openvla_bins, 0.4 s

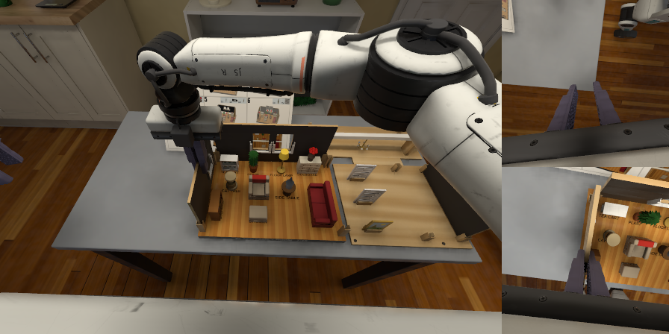R -121 0 513, 0 59 81, 100 2 -2, 6. L -401 1 342, 0 59 81, 20 79 -57, 30. Base. Head 2 54. Camera 564, 0 -59 -81

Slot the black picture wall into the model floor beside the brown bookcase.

128 128 128 128 128 128 39 128 128 128 128 128 128 60 128 128 128 128 128
